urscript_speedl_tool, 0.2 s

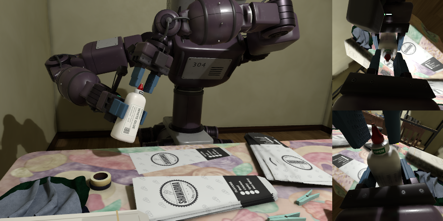R -81 190 627, 67 7 -74, -65 -42 -63, 58. L -59 117 653, -33 90 -29, 76 43 48, 34. Camera 313, 1 27 96, 100 -5 0

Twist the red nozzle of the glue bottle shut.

speedl(in_tool([0.000, 0.000, 0.000, 0.00, 0.00, 0.00]), a=5) # right
rq_move(106) # right
speedl(in_tool([0.000, 0.000, 0.000, 0.00, 0.00, 0.00]), a=5) # left
rq_move(158) # left
